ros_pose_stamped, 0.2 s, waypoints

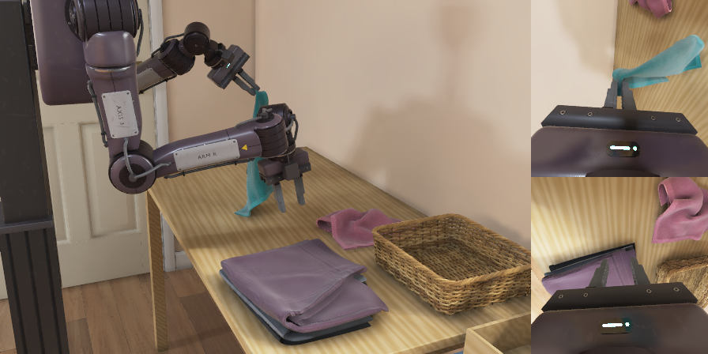R 466 -187 143, 21 0 -98, 98 0 21, 40. L 493 127 358, 74 1 -67, -67 -1 -74, 7. Base. Camera -58 -1274 623, 37 87 -33, 92 -39 1
right_pose: {position: {x: 0.4659, y: -0.1872, z: 0.1428}, orientation: {x: 0.703, y: 0.703, z: 0.074, w: 0.077}}
right_gripper: {position: 0.0396}
left_pose: {position: {x: 0.4932, y: 0.1272, z: 0.3575}, orientation: {x: -0.651, y: 0.641, z: -0.286, w: 0.291}}
left_gripper: {position: 0.0074}
base: {forward: 0.0000, left: 0.0000, turn_left: 0.000}

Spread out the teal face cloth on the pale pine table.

right_pose: {position: {x: 0.4660, y: -0.1873, z: 0.1427}, orientation: {x: 0.703, y: 0.703, z: 0.074, w: 0.077}}
left_pose: {position: {x: 0.4947, y: 0.1139, z: 0.3574}, orientation: {x: -0.649, y: 0.642, z: -0.286, w: 0.289}}
left_gripper: {position: 0.0052}
base: {forward: -0.0007, left: 0.0111, turn_left: 0.001}
